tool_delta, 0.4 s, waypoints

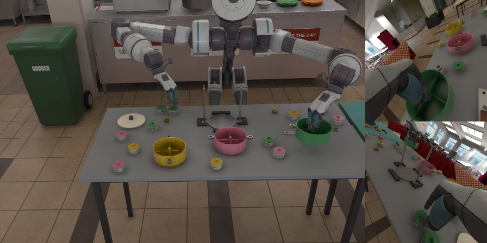R -94 931 1712, 10 100 -1, 46 -5 -88, 11, tips 21 36 153, 23 80 155, 8 54 93. L 545 873 1325, -3 100 -4, 75 5 66, 0, tips 21 -45 153, 24 -72 154, 9 -56 78. Camera 1001, -2 53 85, 100 4 0

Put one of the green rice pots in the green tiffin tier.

R500500500500500500499t500500500i500500500m500500500 L623442447501500493500t501491497i501509497m500500500
